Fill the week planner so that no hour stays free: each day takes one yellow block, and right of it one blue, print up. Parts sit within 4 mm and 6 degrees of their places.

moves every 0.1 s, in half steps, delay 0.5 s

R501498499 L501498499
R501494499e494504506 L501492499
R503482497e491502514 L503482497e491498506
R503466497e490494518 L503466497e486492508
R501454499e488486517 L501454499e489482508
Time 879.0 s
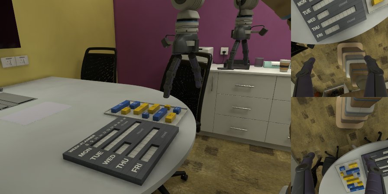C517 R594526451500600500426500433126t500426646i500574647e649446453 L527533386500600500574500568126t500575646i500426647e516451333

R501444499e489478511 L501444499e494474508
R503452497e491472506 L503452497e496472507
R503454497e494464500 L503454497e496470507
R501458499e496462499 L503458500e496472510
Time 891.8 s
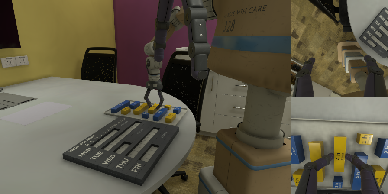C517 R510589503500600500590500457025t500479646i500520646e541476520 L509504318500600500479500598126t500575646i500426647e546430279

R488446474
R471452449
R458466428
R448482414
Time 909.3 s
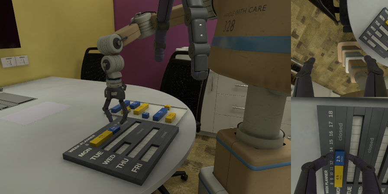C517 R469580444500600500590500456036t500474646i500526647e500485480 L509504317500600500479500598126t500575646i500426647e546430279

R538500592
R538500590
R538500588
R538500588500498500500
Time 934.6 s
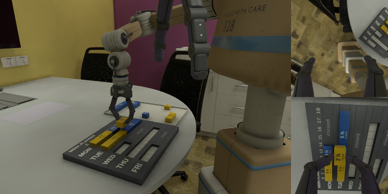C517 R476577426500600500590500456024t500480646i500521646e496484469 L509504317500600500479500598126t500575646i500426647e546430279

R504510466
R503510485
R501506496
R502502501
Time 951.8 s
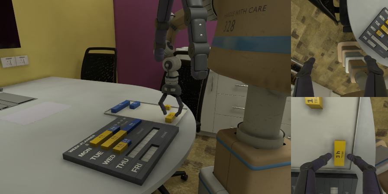C517 R529587471500600500590500456040t500471646i500528647e533484516 L509504318500600500479500598126t500575646i500426647e546430279

hold
Rt500505500i500495500
hold
Ri500495500
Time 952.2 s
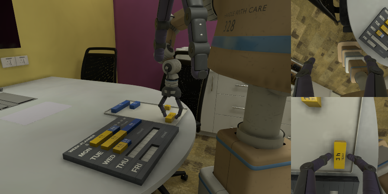C517 R529589471500600500590500456040t500471646i500528647e532485515 L509504318500600500479500598126t500575646i500426647e546430279

Rt500505500i500495500
Ri500495500
Rt500505500i500495500
Rt500503499i500494498
Rt500509496i500485494
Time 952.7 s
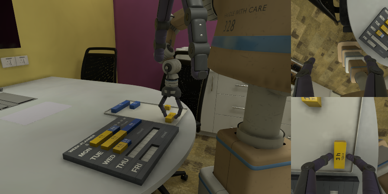C517 R529589471500600500590500456034t500475646i500525647e532485515 L509504318500600500479500598126t500575646i500426647e546430279

Rt500516494i500476490
Rt500517493i500475489
R501496498t500517494
R501484498
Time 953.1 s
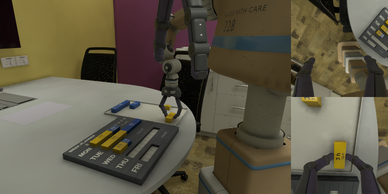C517 R529589471500600500590500456027t500479646i500522647e532485515 L509504318500600500479500598126t500575646i500426647e546430279

R501470496
R497456486
R487446470
R472456443
R458470418
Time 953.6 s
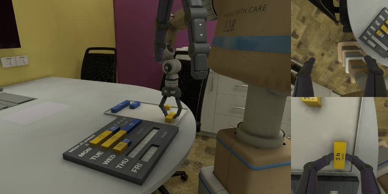C517 R529589471500600500590500456024t500480645i500520646e532484515 L509504318500600500479500598126t500575646i500426647e546430279

R451484407
R450494403e406512401
R452498404e416494397
R453496406e432490399
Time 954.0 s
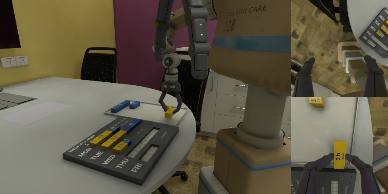C517 R526580467500600500590500456024t500480646i500520646e526483512 L509504318500600500479500598126t500575646i500426647e546430279

R452496405e445486398
R452496403e455484398
R450496403e466488401
R452496403e478498409
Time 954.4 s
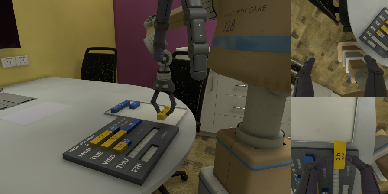C517 R517577449500600500590500456024t500480646i500520646e510486497 L509504317500600500479500598126t500575646i500426647e546430279

R452498403e485500405
R453500408
R458500422
R469504440
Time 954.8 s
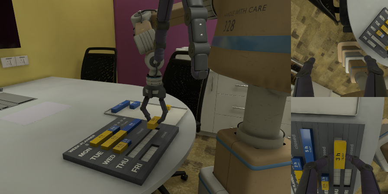C517 R504577426500600501590500456024t500480646i500520646e496483469 L509504317500600500479500598126t500575646i500426647e546430279

R480510460
R489512480
R497508495
R502504500
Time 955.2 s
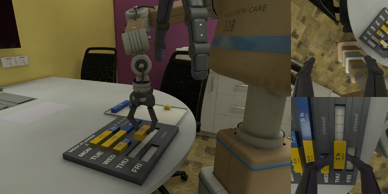C517 R493578405501600501590500456024t500480646i500520646e494483450 L509504317500600500479500598126t500575646i500426647e546430279

hold
hold
hold
hold
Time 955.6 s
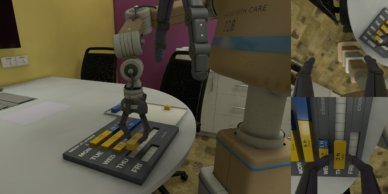C517 R489580397501600500590500456024t500480646i500520646e495484444 L509504317500600500479500598126t500575646i500426647e546430279

hold
R501496504
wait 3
R502508501
R502516501502500500500
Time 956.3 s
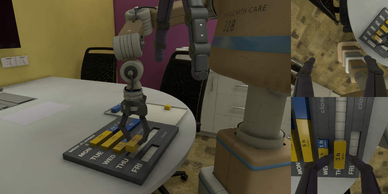C517 R489581397500600500590500456024t500480646i500520646e495485444 L509504317500600500479500598126t500575646i500426647e546430279

R502516501
R502512501
R502508501
R502506501
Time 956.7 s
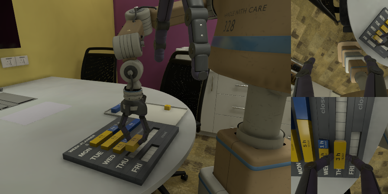C517 R489581398500600500590500456024t500480646i500520646e495485444 L509504317500600500479500598126t500575646i500426647e546430279

R502506500
R500508500
hold
R502500500
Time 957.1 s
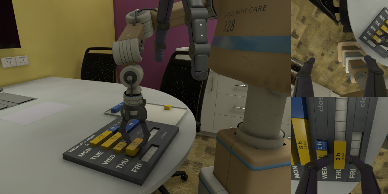C517 R489585398501600501590500456024t500480646i500520646e496487442 L509504317500600500479500598126t500575646i500426647e546430279

hold
hold
R502498500t500513495i500481493
R502500500t500504498i500493498
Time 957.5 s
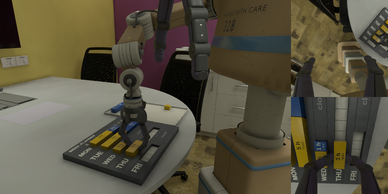C517 R489587397500600501590500456024t500480646i500520646e496488442 L509504317500600500479500598126t500575646i500426647e546430279

R502500500t500499500i500501500
Rt500497500i500503500
R502492500t500496500i500504500
R502482501
R501470514
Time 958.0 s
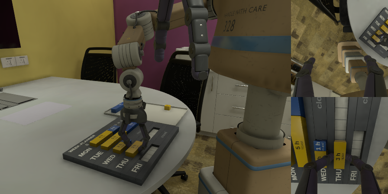C517 R489587397500600501590500456025t500479646i500520646e496489441 L509504317500600500479500598126t500575646i500426647e546430279

R497462532t500499500i500502500
R490470560t500499500
R483482584
R479492602
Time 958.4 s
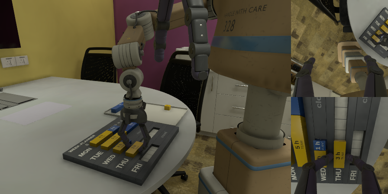C517 R489586397500600501590500456033t500475646i500524646e496488441 L509504317500600500479500598126t500575646i500426647e546430279

R479498608
R481500608e512484585
R480500606
R478500606500500500500
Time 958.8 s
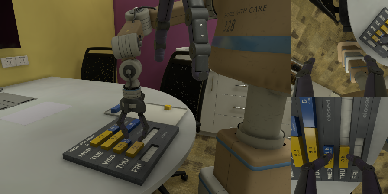C517 R487580408500600501590500456036t500474646i500526646e494484454 L509504317500600500479500598126t500575646i500426647e546430279

R479500608
R479500608
R479500608
R478500606
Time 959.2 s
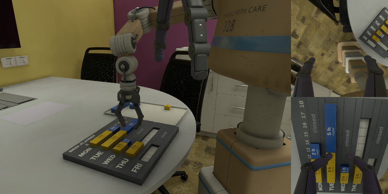C517 R482580429500600501590500456036t500473646i500526646e496482469 L509504317500600500479500598126t500575646i500426647e546430279

R478500604
R478498604e522490532
R478498606e518490524
R478498606
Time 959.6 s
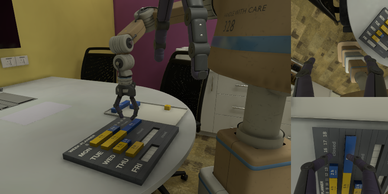C517 R477581453501600500590500456036t500473646i500526646e502479486 L509504318500600500479500598126t500575646i500426647e546430279

R480500604
R478500606500500502500
R480498604
R483496584
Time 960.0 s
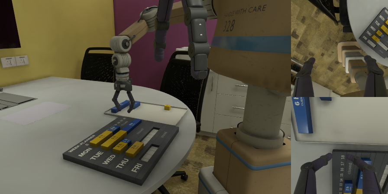C517 R472582476501600500590500456036t500473646i500526646e508478496 L509504318500600500479500598126t500575646i500426647e546430279

R487498567
R491498547
R495496530
R499496515
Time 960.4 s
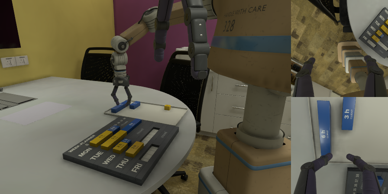C517 R466582502500600500590499456036t500473646i500526646e511479499 L509504318500600500479500598126t500575646i500426647e546430279

R501496506
R502496501
hold
hold
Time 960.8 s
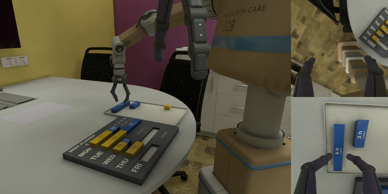C517 R463583514500600500590500457036t500473646i500526646e508483495 L509504318500600500479500598126t500575646i500426647e546430279

hold
hold
R505496495
R507494494
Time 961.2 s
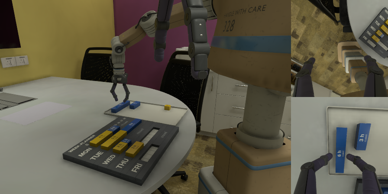C517 R463583515500600500590500456036t500473646i500526646e508484495 L509504318500600500479500598126t500575646i500426647e546430279

hold
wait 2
R507508494t500497500i500502500
R506522492
R506526492i500502500
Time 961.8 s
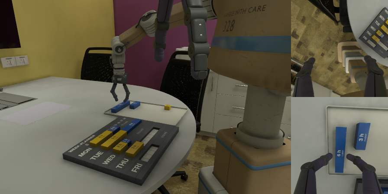C517 R463582515500600500590500456036t500473646i500526646e508483495 L509504318500600500479500598126t500575646i500426647e546430279

R505522495500500500500
R503514497
R503506497
R504500499
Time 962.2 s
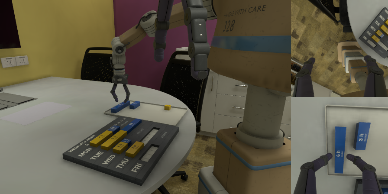C517 R464585514500600500590500456039t500471646i500527646e508485494 L509504318500600500479500598126t500575646i500426647e546430279

hold
hold
hold
Rt500504500i500495500
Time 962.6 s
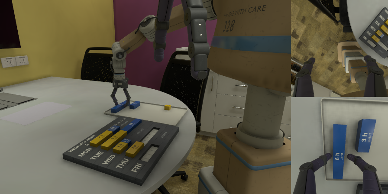C517 R464589513500600500590500456041t500471646i500528646e508489492 L509504318500600500479500598126t500575646i500426647e546430279

hold
Rt500504500
Rt500504500i500495500
Rt500504500i500496500
Rt500504500i500496500
Rt500499500i500499500
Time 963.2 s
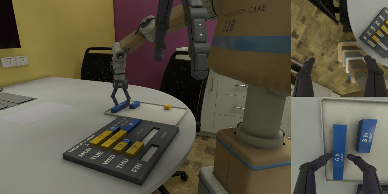C517 R464590514500600500590500456037t500472646i500526646e508489492 L509504318500600500479500598126t500575646i500426647e546430279

Rt500505498i500490497
Rt500512496i500481493
Rt500517494i500475490
R503488497t500517494i500477490
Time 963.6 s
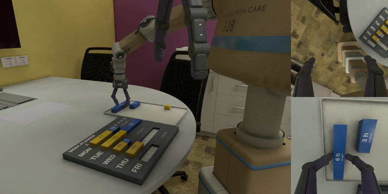C517 R464590514500600500590500456027t500477646i500521646e508489492 L509504318500600500479500598126t500575646i500426647e546430279

R505474497t500518494i500476490
R508460490
R515446476t500517494
R526448453
R537460423
R545476403
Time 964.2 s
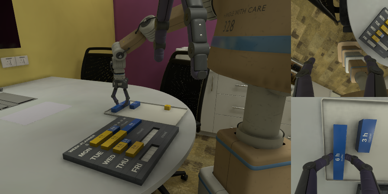C517 R464588514500600500590500456024t500478645i500519646e508487493 L509504318500600500479500598126t500575646i500426647e546430279

R547488398
R546496399
R547498396
R547496396
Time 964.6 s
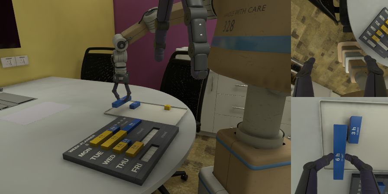C517 R468578504500600500590501456024t500479646i500519646e514477503 L509504318500600500479500598126t500575646i500426647e546430279

R547496396
R549498396
R546498399
R546496399e458508446
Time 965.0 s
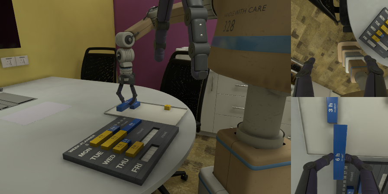C517 R477578482500600501590501456024t500479646i500519646e515476505 L509504318500600500479500598126t500575646i500426647e546430279

R546496399
R545496397
R546498400
R542500408
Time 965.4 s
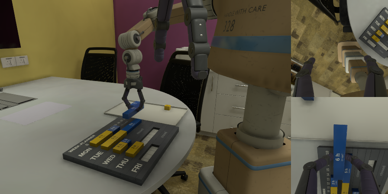C517 R487578460500600501590501456024t500479646i500519646e510479498 L509504318500600500479500598126t500575646i500426647e546430279

R535502424
R526506446
R517508467
R510510483
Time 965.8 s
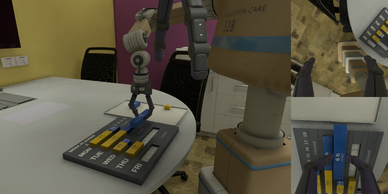C517 R497578437500600500590500456024t500479646i500519646e501482483 L509504318500600500479500598126t500575646i500426647e546430279

R503506495
hold
hold
hold
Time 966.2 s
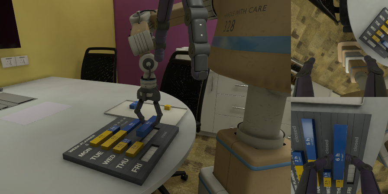C517 R502579425500600500590500456024t500479646i500519646e497485471 L509504317500600500479500598126t500575646i500426647e546430279

hold
hold
R500498502
hold
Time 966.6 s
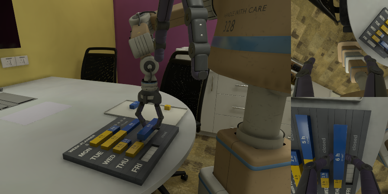C517 R502581424500600500590500456024t500479646i500519646e497486470 L509504317500600500479500598126t500575646i500426647e546430279

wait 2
R502504500
R501510498502500500500
R501512496
R499512496502500500500
R499508496
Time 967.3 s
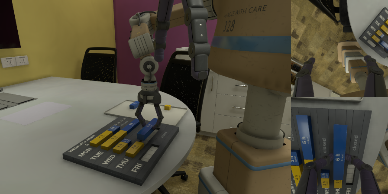C517 R502581424500600500590500456024t500479646i500519646e497486471 L509504317500600500479500598126t500575646i500426647e546430279

R501506498
R504504499
R502504500
R502506501
